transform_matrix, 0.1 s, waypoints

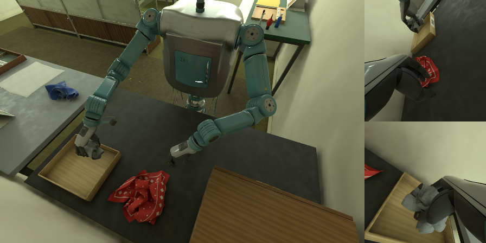R 690 -269 112, 16 1 -99, 97 -21 15, 30, tips 15 20 124, 21 64 125, 4 66 126. L 583 115 96, 21 5 -98, -49 87 -6, 32, tips 15 -24 124, 21 -70 125, 4 -70 125. Base. Camera 841 238 781, -55 -23 -80, -38 92 0
right matrix: 0.206 0.966 0.155 0.690 0.978 -0.210 0.006 -0.269 0.039 0.151 -0.988 0.112; gripper: 0.030; thumb: 0.015 0.020 0.124; index: 0.021 0.064 0.125; middle: 0.004 0.066 0.126
left matrix: -0.845 -0.490 0.215 0.583 -0.491 0.870 0.052 0.115 -0.212 -0.061 -0.975 0.096; gripper: 0.032; thumb: 0.015 -0.024 0.124; index: 0.021 -0.070 0.125; middle: 0.004 -0.070 0.125
base: 0.000 0.000 0.000

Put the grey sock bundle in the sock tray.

right matrix: 0.226 0.969 0.097 0.704 0.974 -0.227 0.002 -0.288 0.024 0.094 -0.995 0.107; gripper: 0.028; thumb: 0.015 0.021 0.124; index: 0.021 0.063 0.125; middle: 0.004 0.065 0.126
left matrix: -0.831 -0.515 0.211 0.596 -0.518 0.854 0.047 0.104 -0.205 -0.070 -0.976 0.093; thumb: 0.015 -0.023 0.124
